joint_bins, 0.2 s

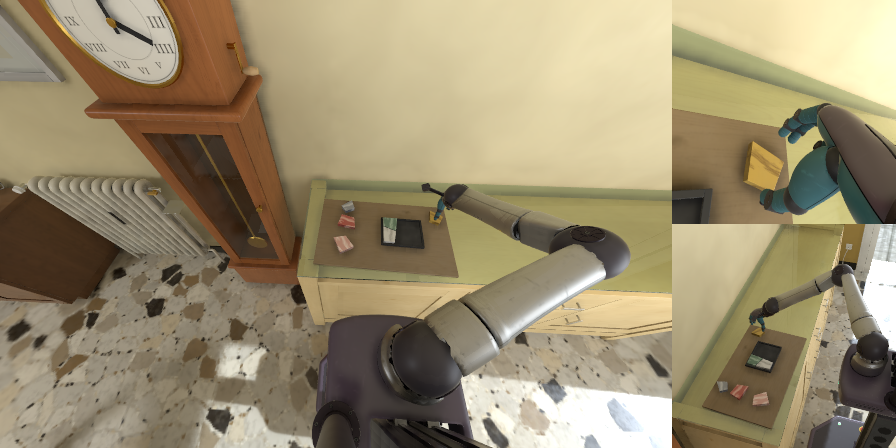R joints 59 74 58 85 70 -40 -108, 634 -250 76, 0 0 -100, 87 -49 0, 66, tips 15 6 124, 23 87 126, 6 87 125, -10 40 66, -21 39 59. Torso joints 846. Base. Camera 15 156 820, 58 3 -82, 5 -100 0

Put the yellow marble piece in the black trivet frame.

127 132 125 126 124 131 128 176 128 128 128 128 128 128 128 128 128 128 128 128 128 128 128 128 128 128 128
